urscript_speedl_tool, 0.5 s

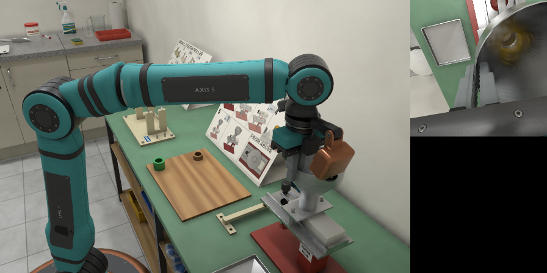R 197 454 609, 1 100 0, 89 0 46, 6. Camera 755, 0 50 86, 100 1 0

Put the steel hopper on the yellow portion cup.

speedl(in_tool([0.000, 0.000, 0.005, 0.02, 0.00, 0.00]), a=5)
rq_move(200)
